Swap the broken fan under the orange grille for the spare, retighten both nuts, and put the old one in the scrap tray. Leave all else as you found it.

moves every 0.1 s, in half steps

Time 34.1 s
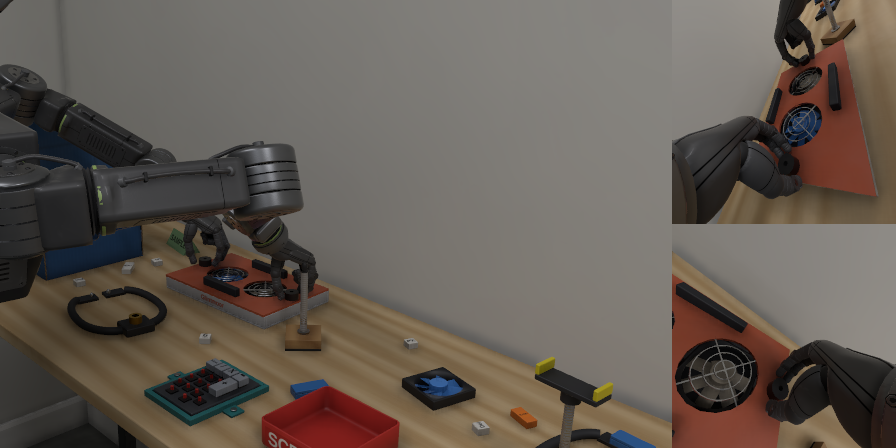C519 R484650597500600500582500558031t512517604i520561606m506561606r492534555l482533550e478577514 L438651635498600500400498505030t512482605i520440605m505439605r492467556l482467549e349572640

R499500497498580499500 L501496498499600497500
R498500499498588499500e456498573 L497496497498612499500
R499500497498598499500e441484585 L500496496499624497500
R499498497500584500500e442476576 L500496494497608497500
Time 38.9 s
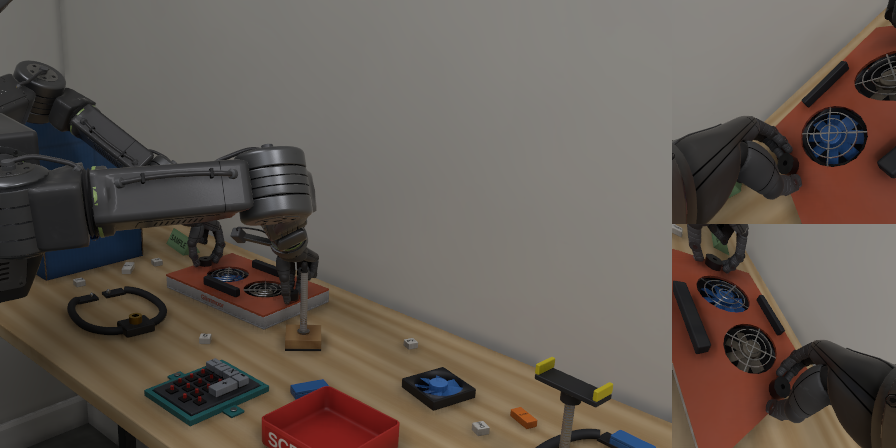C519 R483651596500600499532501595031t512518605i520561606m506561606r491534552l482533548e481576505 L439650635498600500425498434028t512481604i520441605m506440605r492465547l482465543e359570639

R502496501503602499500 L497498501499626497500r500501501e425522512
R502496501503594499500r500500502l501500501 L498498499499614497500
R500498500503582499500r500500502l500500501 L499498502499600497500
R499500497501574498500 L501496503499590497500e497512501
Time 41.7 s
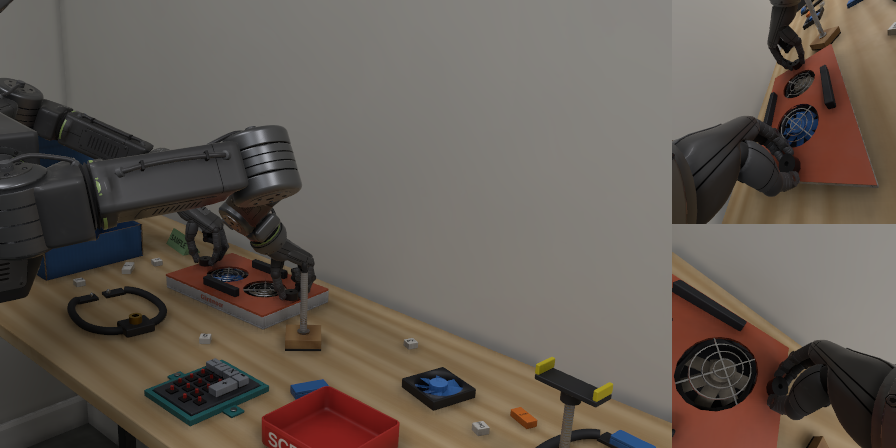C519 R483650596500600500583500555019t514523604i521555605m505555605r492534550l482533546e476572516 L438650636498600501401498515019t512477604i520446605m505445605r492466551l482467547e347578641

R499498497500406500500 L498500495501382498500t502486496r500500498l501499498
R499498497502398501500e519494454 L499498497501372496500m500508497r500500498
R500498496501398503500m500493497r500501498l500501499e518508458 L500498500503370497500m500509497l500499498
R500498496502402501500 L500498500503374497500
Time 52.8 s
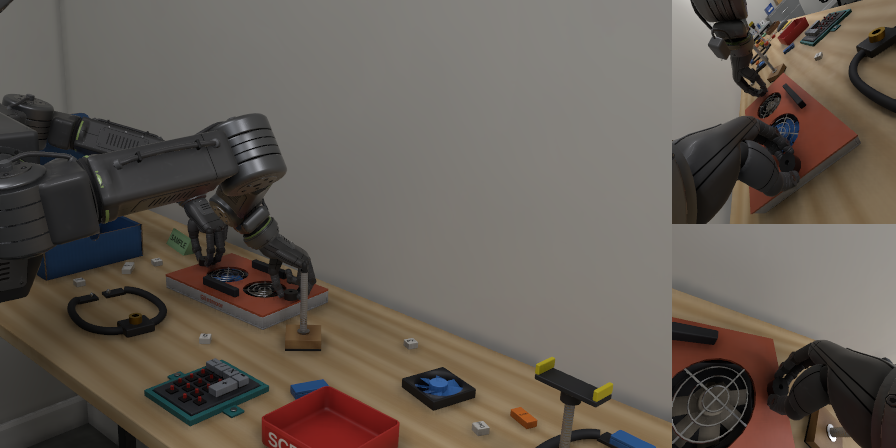C519 R483650596500600499599500515019t514523604i520555605m505555605r492534554l482533548e470570526 L438650636499600501423499563018t512476604i521445605m505445605r492466553l482467548e352585640

R499498497502406501500r500500498 L499498497503384499500r500500498
R499498497502410501500t500511497i499493498m500493497r500500498l501500498 L500498496501390498500r500500498l501500498e475456504
R499498497500414500500t500513496i499492498m500492497r500500498l501501498e523500462 L498500493499394497500e485494501
R499498497500406500500t500514496r500500498 L500500496499384497500r500500498l500500498
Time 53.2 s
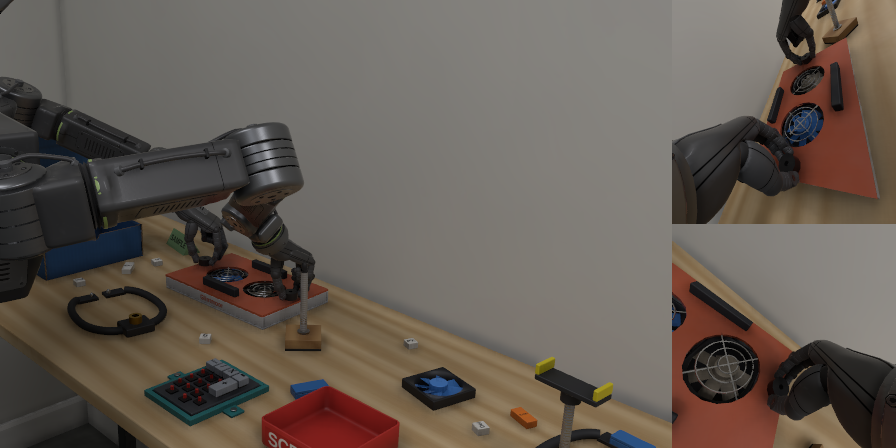C519 R483650596500600499577500563019t513523604i520555605m505555605r492534551l483533546e477571515 L438650635498600501400498503018t512476604i520445605m505445605r492466551l483467546e347578641

R499498497500398500500r500500498l500500498 L499498497501372498500
R498498495501398503500t501514496r500500498l500500498e520510458 L500496500501368496500
R500498496502402501500 L501498498503372497500t505486496r500499498l500499499
R501498498502406501500e515542471 L501498498503378499500e585508489
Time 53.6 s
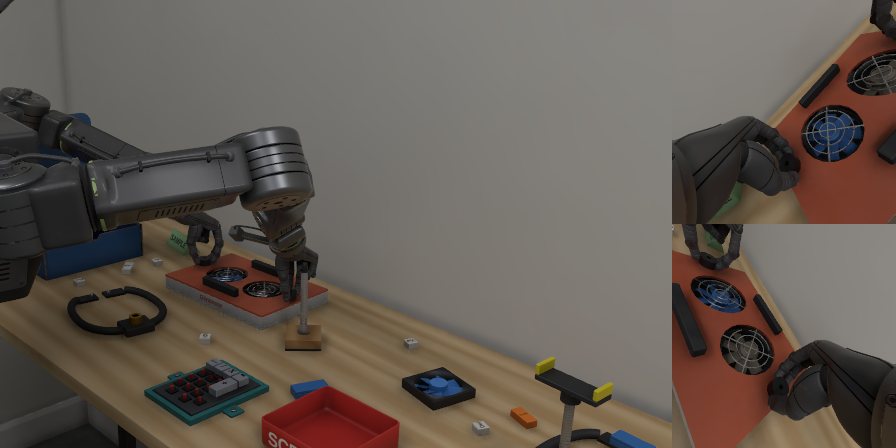C519 R483650596500600499522501597019t513523604i520555605m506555605r492534549l482534544e480571508 L438650636499600500430499429018t512476604i520445605m505445605r492466549l482466544e351582640

R500498500503408499500r500501499l500501499 L501500498502382501500e603488483
R503498499502408501500e508556484 L502500494502382501500e626438471
R501498498502400501500e495600502 L500500496501374503500e650396447
R499498497502404501500 L498498499503380503500r500499499l500499499e649392432
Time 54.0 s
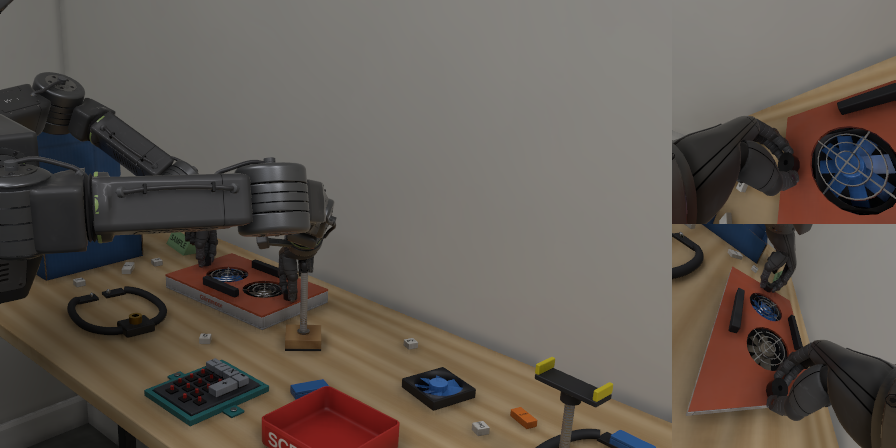C519 R483650596501600499468501595019t514522604i520553605m506554605r492535548l482535543e481580505 L438650635501600499492499400018t512476604i520445606m505444605r492465548l482466544e369575636

R500498496503430503500r499501499 L497496501504414501500e605424443
L498496499504454501500
R496498499
R496498499
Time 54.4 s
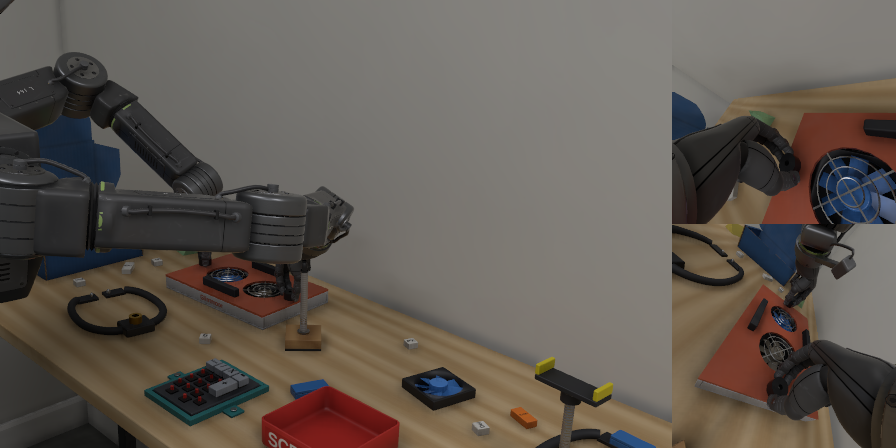C519 R483650596500600501447499585019t514523604i520554605m506555605r491535547l482535543e480589507 L438650635500600501520500402018t513476604i520445606m505445605r492465547l482465543e382565630

hold
hold
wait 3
R499498497500502500500t500510497i499495498m499495498 L497498497500502500500t502490497i499506498m500505498
R498498499498504499500t500502500i500499500m500499500 L498498495500504500500t500498500i500501500m500501500e507490494
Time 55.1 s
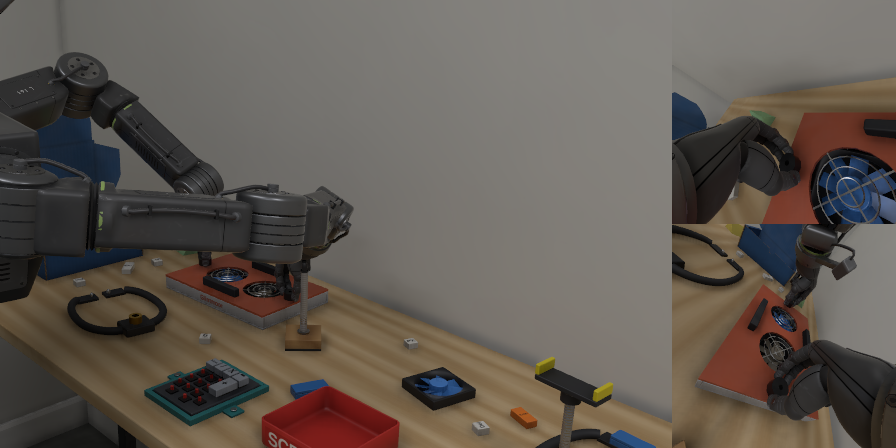C519 R483650596500600500448500585019t514523604i520554605m506555605r491535547l482535543e480589507 L438650635500600501521501402018t513476604i520445606m505445605r492465547l482465543e382565629

R498498499498506499500t500499500i500501500m500501500 L498498495500506500500t500501500i500499500m500499500e507484492
R498498499501512498500t500499500i500502500m501502500 L498498495500512500500t500502500i500499500m500499500e507482492
R499498497501530498500t500499500i500502500m500502500 L500498496499530502500t500502500i500499500m500498500
R499498497501550498500t500498500i500503500m500503500 L499498497499552502500t500503500i499498500m500498500
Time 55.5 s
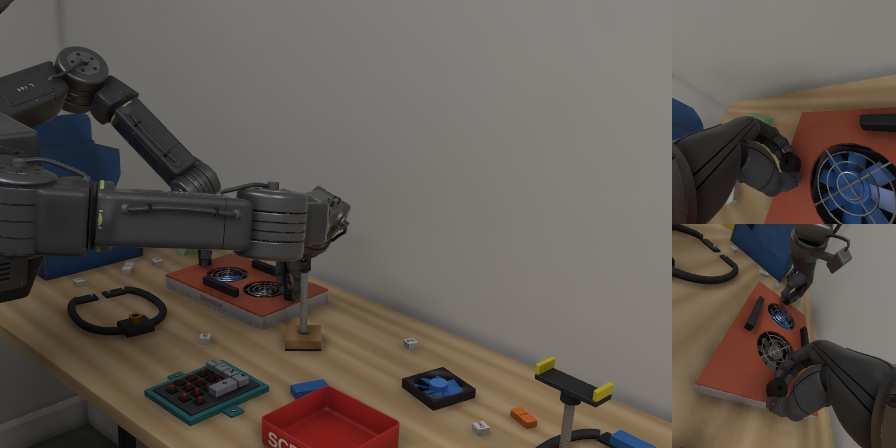C519 R483650596500600500454500589024t513521604i521556605m506557605r491535547l482535543e480588506 L438650635500600500513500401023t513478604i520442606m505442605r492465547l482465543e382562629

R499498497500572500500t500496500i500504500m500504500 L498498499500580500500t500504500i499497499m500497499e441504531
R498498499500586500500t500497500i500504500r500500501l500500501 L498498499498602499500t500503500i499497499m500497499e410526547
R496498499500594500500r500500503l500499503e499424508 L496500499498616499500e383550555
R493498497502594501500i499501500r500499503e496458509 L496498499498618499500i500499500m500499500r500502502l500500502e377566550
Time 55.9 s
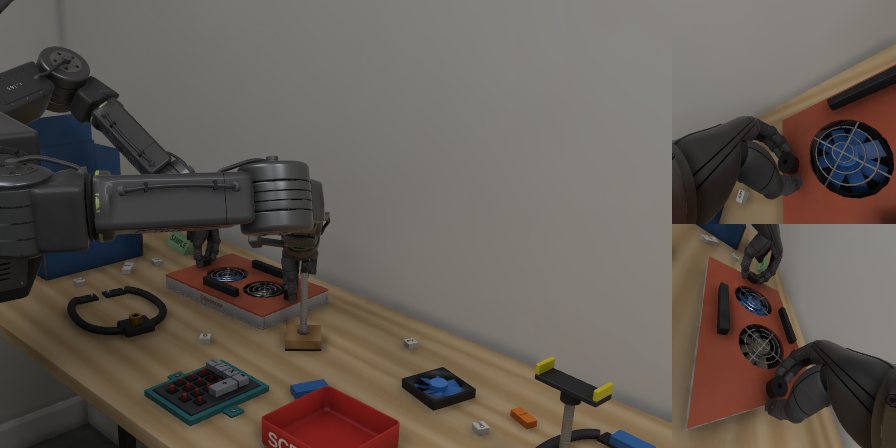C519 R484650596501600499498501600031t513518604i521561605m506560605r491535548l482535544e482577505 L439650635499600500461499408030t513482604i519439605m505439605r492465547l482465543e369564635

R494498498502596501500t499500500r500499505l500499504e496496509 L496498500501622498500i501500500r500502503e379568538
R500496500502602501500 L497498501501628498500r500501505l500501503
R502496501503604499500r500500503 L497498501499628497500l501502505e427520511
R502496501503594499500l500500501 L498498499499616497500r500500503l501502503
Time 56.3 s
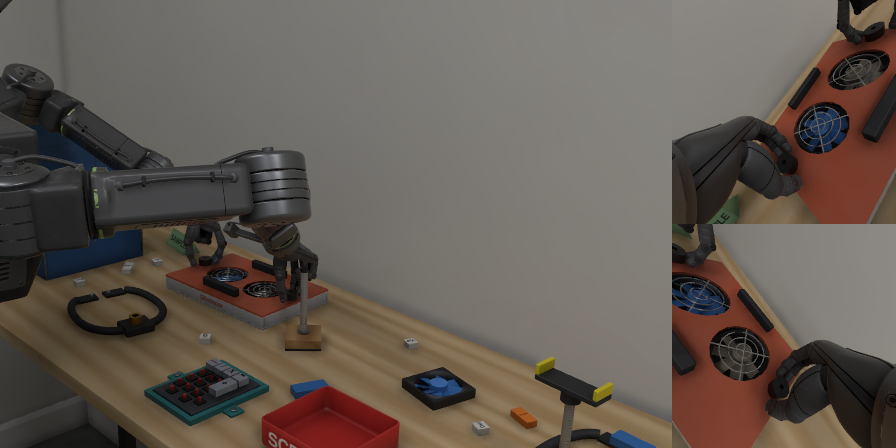C519 R483650596500600499546501589031t513518604i520561605m506560605r491534553l482534548e481577507 L438650635498600500414498450030t513482604i520439605m505439605r492466551l482465545e352572640

R500498500503582499500r500500502l500500501 L499496502497600497500l500501502e485492501
R501498498501574498500e480504548 L501494503500590496500r500500502l500500501e493512502
R499500497500574500500l501500501e475498555 L504496501499590497500e492556505
R499500497500576500500 L503498499501596498500l500500501
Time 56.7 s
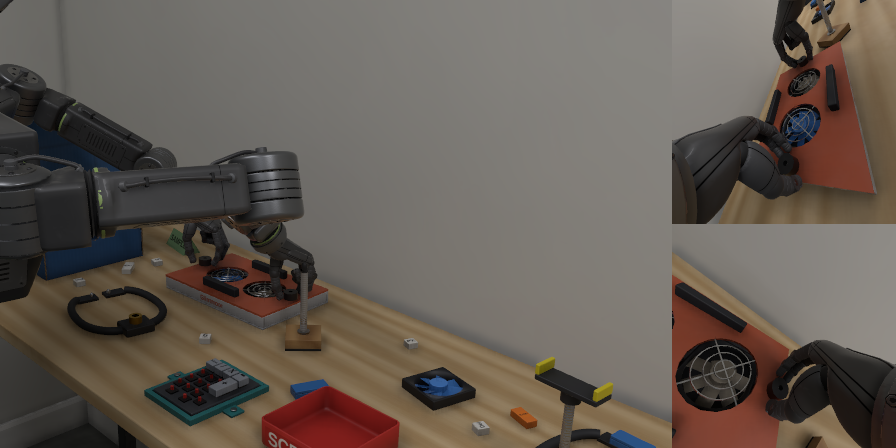C519 R483650596500600500586500552031t512518604i520561605m506560605r491534555l482533549e478578514 L438650635498600501401498514030t513482604i520439605m505439605r492466554l482467549e349574641

R498500499500582500500e461490571 L498498499498604499500r500500501
R499500497498592499500e447478585 L499498497499618497500l500500501
R499498497498592499500l500499501e440472586 L500496496497616497500
R499496497499566497500 L500496494497584497500
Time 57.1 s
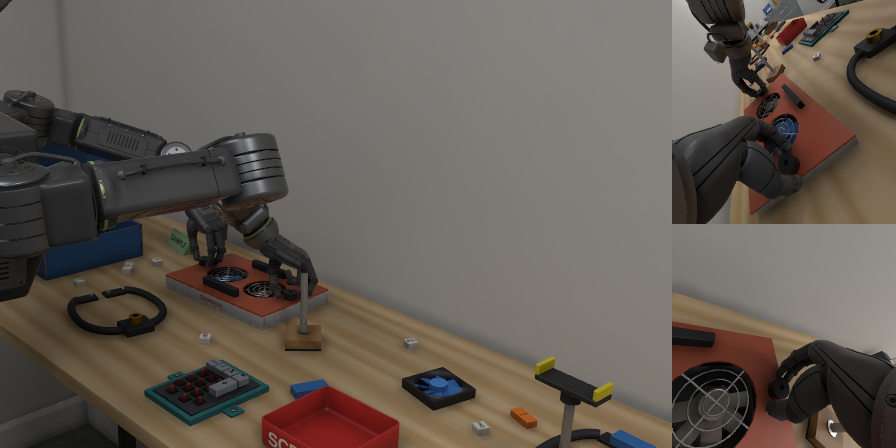C519 R483650596500600500599500510031t512518604i520561605m506560605r491534555l482533549e470575526 L438650636498600501423498564030t513482604i520439605m505439605r492466555l482467550e354584640

R499496497501534498500
L500496494500514500500
hold
hold
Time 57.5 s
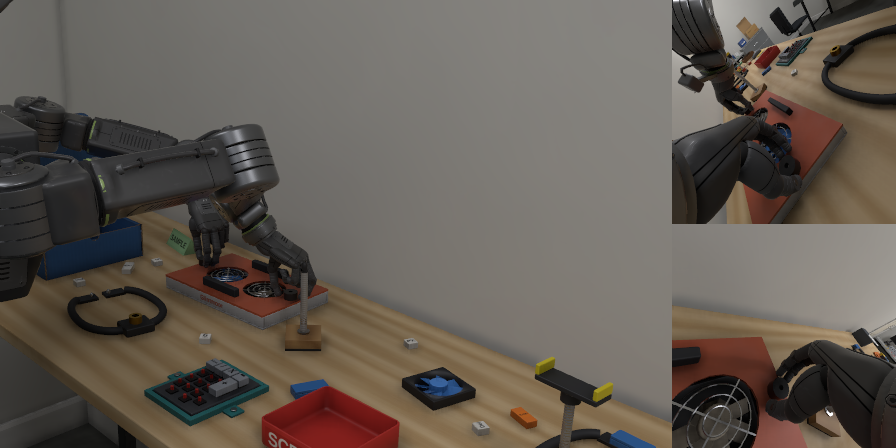C519 R483650596500600500599500488031t512518604i520561605m506560605r491534555l482533550e468575530 L438650635500600500444500583030t513482604i520439605m505439605r492466555l482467550e358586639

R499498497499498502500t500504500i500496500m500496500e495494507 L500500500502498501500t500496500i500503500m500503500
R499500497499496502500t500505500i500495500m500495500e493488506 L499500502502496501500t500495500i500504500m500504500e503508499
Rt500505500i500495500m500494500 Li500504500m500504500
R500498496500494500500t500505500i500495500m500494500 L498498499500494500500t500501500i500504500m500504500
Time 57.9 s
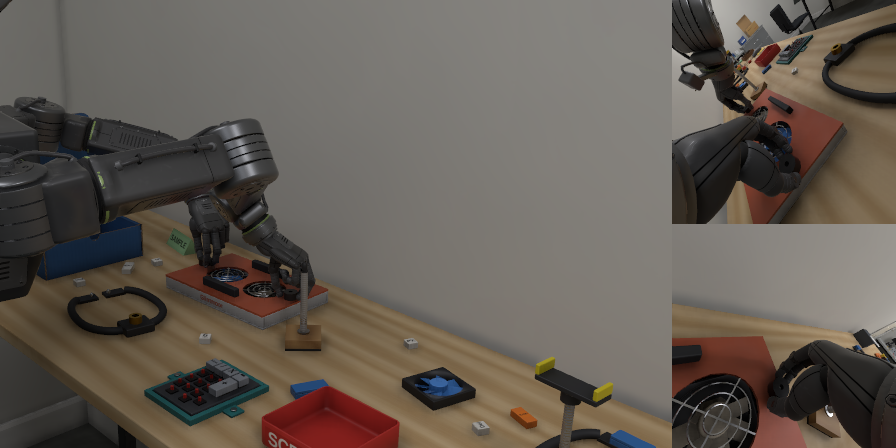C519 R483650596500600500599500490023t513522605i520557606m506557606r491534555l482533550e467573530 L438650635499600500443499582023t513478605i520442605m505442605r492466555l482467550e358586639

R500498496500494500500t500504500i500494500m500500499 L499498497501492498500i500504500m500504500
R499498497500488500500t500503499i500498499m499497498 L499498497501488498500i500504500m500499500
R497498497500472500500t501510497i499496498m499494497r500500498l500501498 L499498497500472500500i500502500m500499500
R499498497500452500500t501511497i499495498l501500498 L498498499500452500500t500494499m500502499
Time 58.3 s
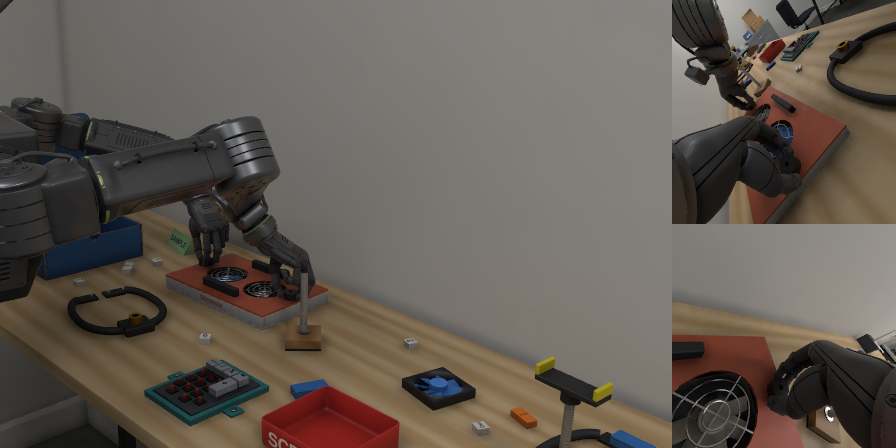C519 R483650596500600500600500497020t513523604i520556605m505556605r491534555l482533550e468572529 L438650635500600500437500577023t513480604i520445605m505443605r492466555l482467550e356586639

R499498497500428500500r500500498l501500498e536494449 L498500499502418501500t501487497i499504498m500506498r500500498l500500498e454474508
R499498497502410501500t500510497i499494498m500494498r500500498l501501498e547508432 L498500499502392501500t501484496i498507498m500508498
R499498497502406501500t499511497r500500498l501500498 L499498497501384498500r500500497l501500498
R500498496502410501500r500500498l500500498 L500498496499390497500i498509498m499508498l501500498e475460504
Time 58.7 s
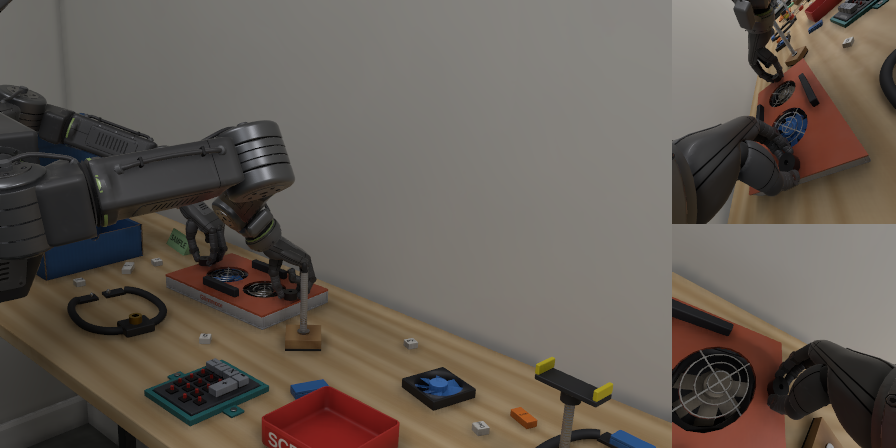C519 R483650596500600499593500536019t514524604i520555605m505555605r492534552l482533547e475572519 L438650636498600501409498541019t513476604i520445605m506444605r492466553l482467548e348580641

R499498497502414501500t499512496i499493498m500493498r500500498l500500498e523498462 L500498494499394497500r500500498e485494501
R499498497500408500500t499514496i499492498m500492498r500500498 L500498496500384500500r500500498l500500498
R499498497500400500500r500500498l500500498 L499498497501372498500m500508497r500500498l500500498
R500498496501398503500t500512497i499494499m500493498r500501498l500501498e517502459 L500496500503368497500
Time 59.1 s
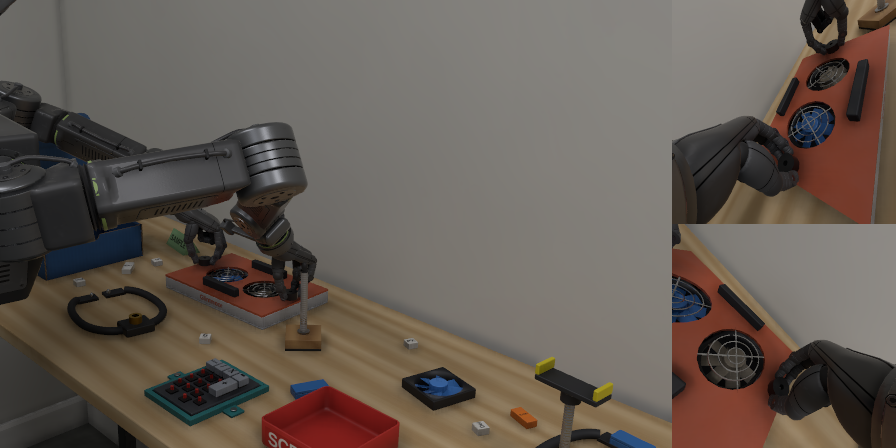C519 R483650596500600499562501578019t513524604i520555605m505555605r492534550l482533545e479570511 L438650635497600500403497478018t511476604i520445605m504444605r492467551l482467546e347580641

R500498496501400503500t500514496i499492498m500492497r500501498e515516465 L500498500504372495500r500500498l500500498
R501498498502406501500 L500498500503378497500e581510490
R500498500503410499500r500501499l500501499e512578473 L501498498503382499500e600486484
R503498499502408501500 L500500496499382502500r499499499l500499499
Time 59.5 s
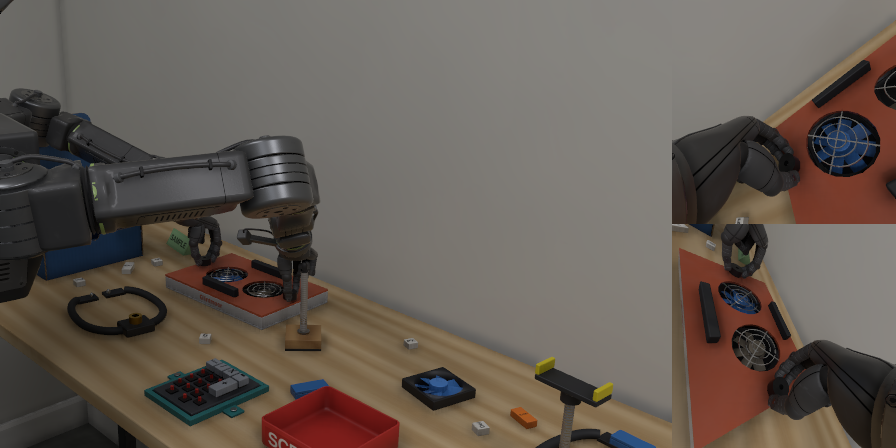C519 R483650596501600499502501600019t513524604i520555605m505555605r492535548l482535543e481575505 L438650635500600500450500413018t512476604i520446605m505445605r492467549l482467544e358582639

R501498498501402503500 L500500496501376503500e650394447
R500498496503404503500 L499498497501380503500e649388432
R497498497503432503500 L497494501504414501500e607414442
R497498497503464503500 Lr500499499l500499499
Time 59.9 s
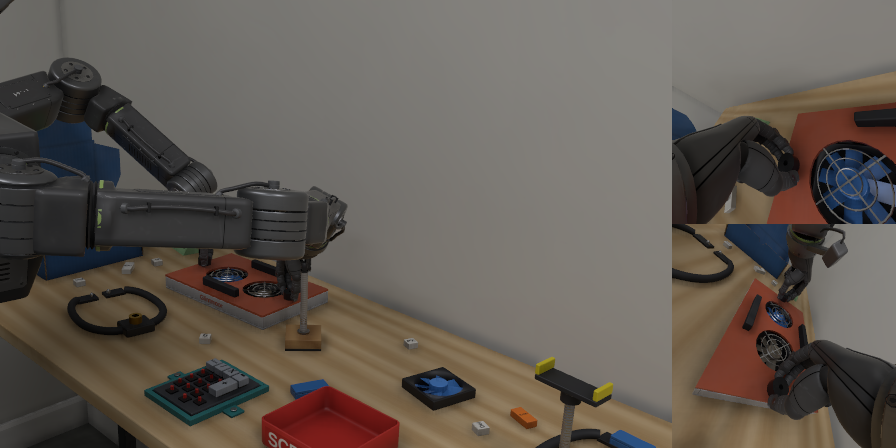C519 R483650596500600500452500588019t513524604i520555605m505555605r492536548l482535543e480589506 L439650635500600500514500401018t512476604i520445605m505444605r491466548l482466543e380566631

Lt502488497i499507498
Rt499513496r500501499 Lt502492498i499505498m500505498r500499499
Rt499510497i499494498m500495498 Lr500499500
Rt499506498i500497499m500497499 Lt501494499i500503499m500503499
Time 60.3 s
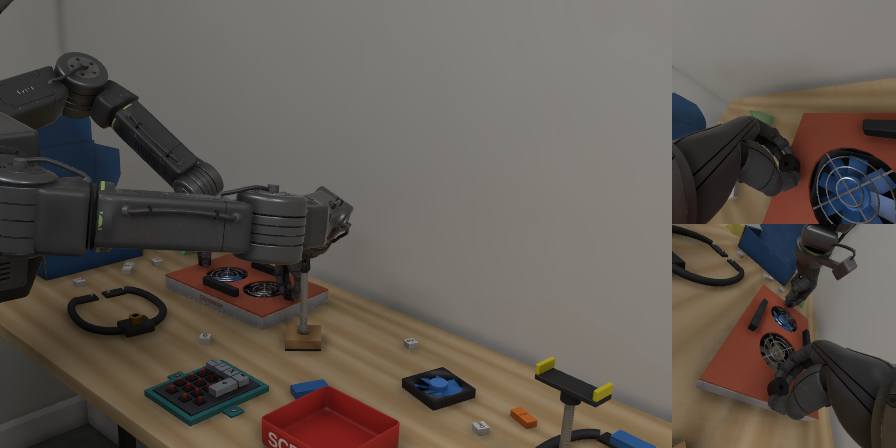C519 R483650596500600501447499585019t512524604i520555605m505555605r492536547l482535543e480589507 L438650635500600500520500402019t512477604i520446605m505445605r492465547l482465542e382565629

R498498499498502499500t500502500i500499500m500499500r500499500 L497498497t500498500i500501500m500501500e506496496
R498498499498504499500t501500500i500501500m500501500r500499501 L496498494500504500500t500501500i500499500m500499500r500501500e507490494
R498498499498508499500t501499500i500502500m500501500 L496498494500506500500t500501500i500499500m500499500e507486492
R498498499500516500500t500499500i500502500m500502500 L497498497500514500500t500502500i500498500m500498500e502484494
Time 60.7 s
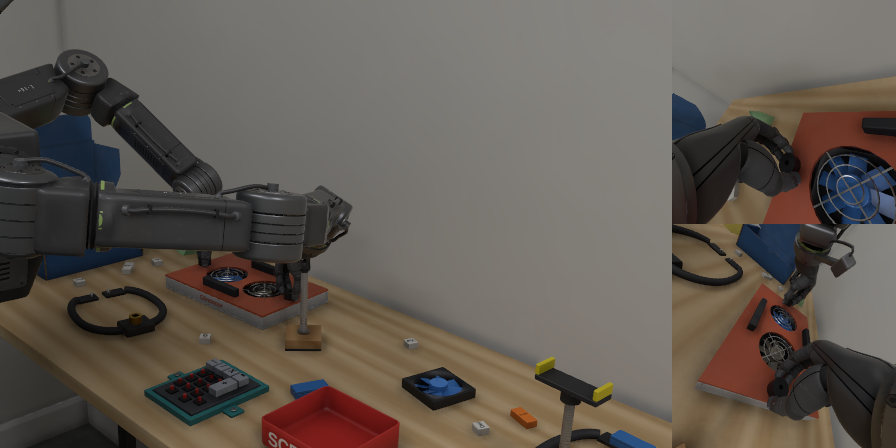C519 R483650596500600499449500586022t513522605i520556605m505556606r492535548l482535543e480589507 L438650635500600500519500402022t513478604i520443605m505443605r492465547l482465542e382563629

R498498499500534500500t500498500i500503500m500503500 L499498497500534500500t500503500i499498500m500498500
R499498497500556500500t500496500i500504500m500504500 L498498499500558500500t500503500i499497500m500497500
R499498497499578497500t500497500i500503500e510438485 L497498497500588500500e434506535
R499498497501592498500r500500502l500499501 L497500497499610502500l500500501e399534552
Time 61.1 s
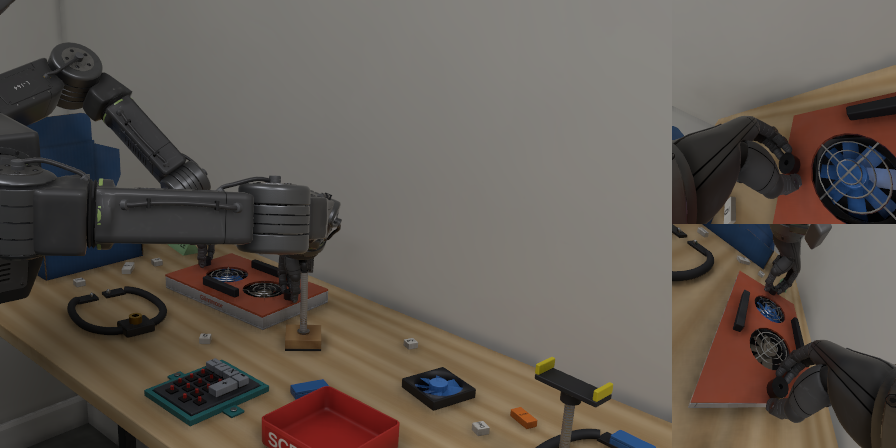C519 R484650596500600499475501597029t512518605i520560605m505560606r492535548l482535543e482584504 L438650635500600500490500401028t512481604i520440605m505440605r492465547l482465542e378561631

R494498498500596500500r500497503l500498504e499430508 L497500497500622500500t500501500i500499500r500501503l500500502e374558557
R492498499501598503500r500499505l500499503e497474507 L497498501498624499500l500501503e366572550
R496498500502602501500l501499505e496510511 L497498501499628497500e380562534
R502496501503608499500r500500503 L497498501498632499500r500500502l501502503e401536520
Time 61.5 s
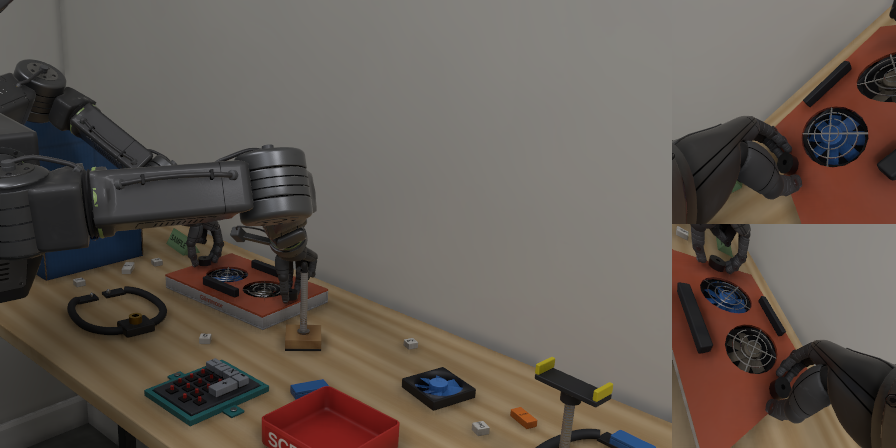C519 R483650596500600498524502597030t512518605i520560605m505561606r492534552l482534546e481576505 L438650634498600499433498426029t512481604i520439605m505439605r492466550l481465545e357571639

R504496501503602497500l501499503 L497498501501626498500l501502503
R500496500503588497500r500500502 L497498501500610496500m501500500r500499504l500500502
R500498500501576498500l500500501e481508544 L501496503500594496500r500500504l500500502e494492500
R499498497500572500500e478498552 L504496501499588497500r500500503e493526502
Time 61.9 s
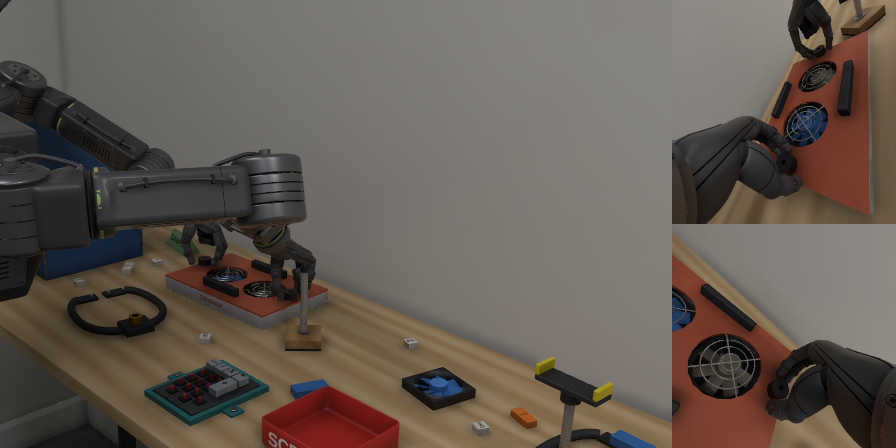C519 R483650596500600500576500565030t512518605i520560605m505561606r492534555l482533549e479579511 L438650635498600500400498494029t512482604i520439605m505439605r492466553l482467548e349571640

R499500497500576500500e472492558 L504496501501592498500
R499498497500578500500e464484568 L501496498499598497500r500500501l500500501e502586501
R499500497498586499500e455482575 L499496497499610497500
R499500497498596499500e439472588 L497498497498622499500
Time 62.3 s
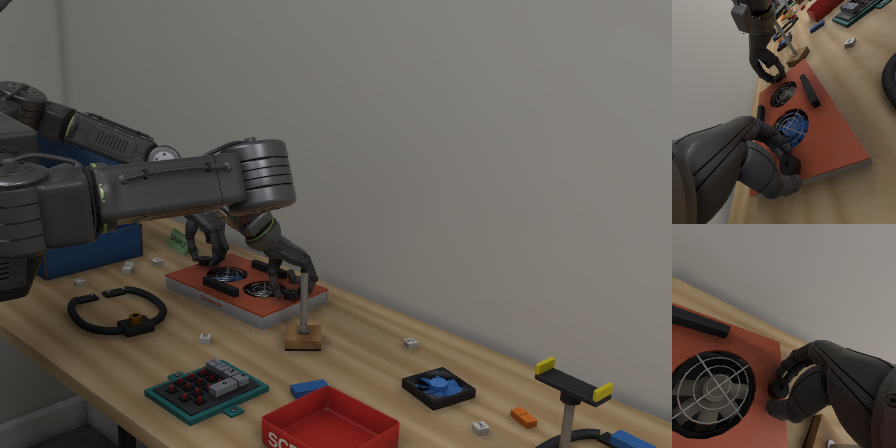C519 R483650596499600500597501525030t512518605i520560605m505561606r492534555l482533550e474576521 L438650635498600501412498547029t512482604i520439605m506439605r492466555l482467549e350582641

R499498497498584499500e441476578 L500496496497606497500
R501496498501552498500 L500496494497568497500
R499496497501522498500
hold
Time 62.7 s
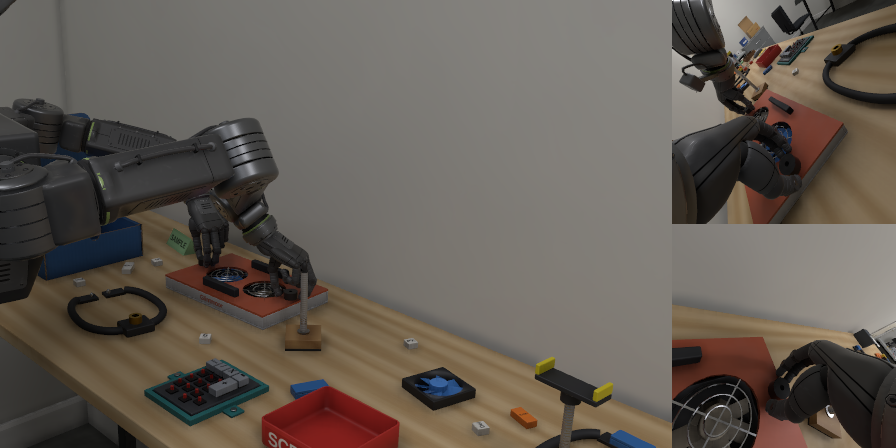C519 R483650597500600500599500489030t512518605i520560605m505561606r492534555l482533550e467573530 L438650635500600500443501582029t512482604i520439605m506439605r492466555l482467549e357587639

L500498496
Rt500501500m500499500 Li500501500m500501500
Rt500505500i500495500m500494500 Lt500495500i500505500m500505500
R500500496500498500500 L500500500501498503500m500505500
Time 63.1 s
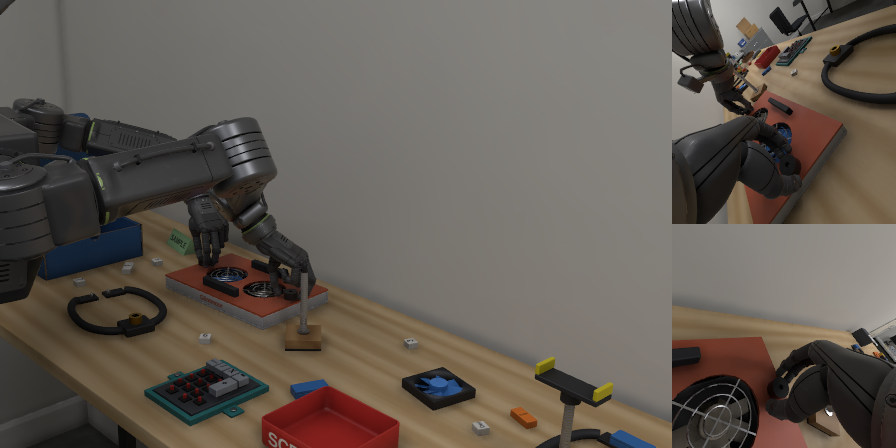C519 R483650596500600500599500488030t512518605i520560605m505560606r492534555l482533550e467573531 L438650635500600500444500583029t512482604i520440605m506440605r492466555l482467549e358587639

R500498496500496500500t500505500i500495500m500494500 L500498500501496503500i500506500m500506500
R500498496500494500500t500505500i500495500m500499499 L500498500502494501500t500501500i500506500m500506500
R500498496500494500500t500501500i500499500m500498499 L501498498500494500500t500500499i500502500m500501500
R499500497500492500500t500507498i499497499m500495498 L499498497500492500500t501493498i500503498m499503498
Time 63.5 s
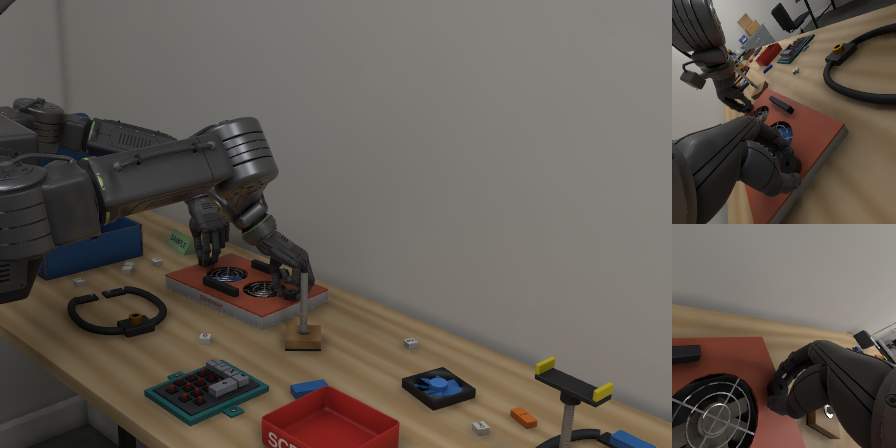C519 R483650596500600500600500491021t513522605i521556606m505556605r492534555l482533550e467572530 L438650635499600500442499581022t513480604i520445606m506445606r492466555l482467549e358587639

R499500497500480500500t501513496i498494498m500493498r500500497l500500498 L498498499500480500500t501486497i499505498m499505497r500500498l501500498
R499498497500460500500i499493498 L498498499501460498500t501483496i499507498m499508497
R500498496500436500500t501513496i499492498m500492497l501500498 L498498499503430499500i499507498r500500497e459478508
R499498497499416502500t500513496r500500498l501501498e541496441 L501498498502400501500i499509497l500500498
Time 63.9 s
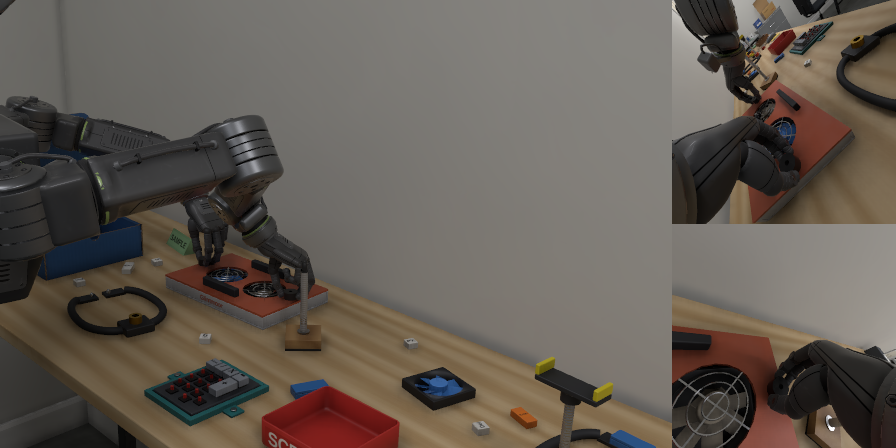C519 R483650596501600499599500510019t513524604i520555605m505555605r492534552l482533548e470571527 L438650636499600500426499568018t512476604i520445605m505445605r492466553l482467548e353585640

R499498497499406502500t500514496r500500498 L499498497502386501500m500508497r500500498
R499498497501408503500t500515495m500492497r500500498l500500498 L499498497501386498500r500500498l500500498
R499498497502414501500i499491497r500500498l500500498 L498498495499394497500e480482503
R499498497502410501500r500500498 L498500495499390497500r500500498l500499498
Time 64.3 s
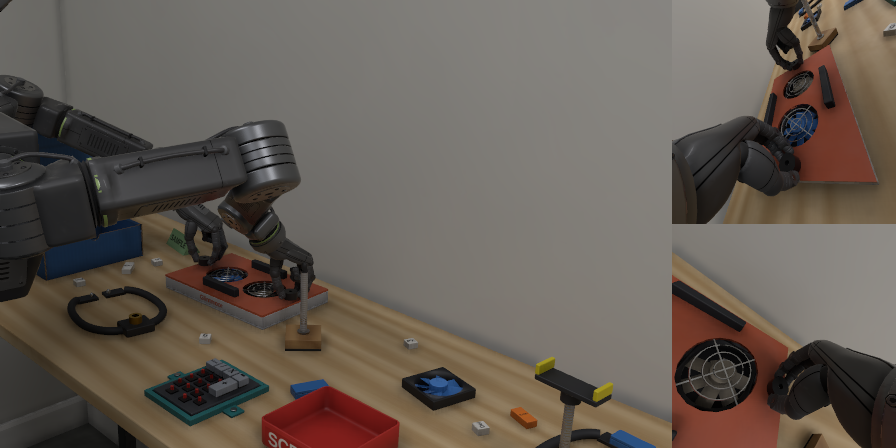C519 R483650596500600499580501559019t514524604i520555605m505554605r492534550l483533545e476570516 L438650635498600501400498509018t512476604i521446605m505445605r492466551l482467546e347577641

R499498497502402501500r500500498l500500498 L500500496501376498500e501548498
R497498497501396503500e519504454 L501498498503368497500t504486496i498508498r500500498l500499498e529542496
R498498495501400503500 L500498500503368497500e555528495
R499498497502404501500t500515496i498492498r499501499l500501499 L500498500503376497500e578512491
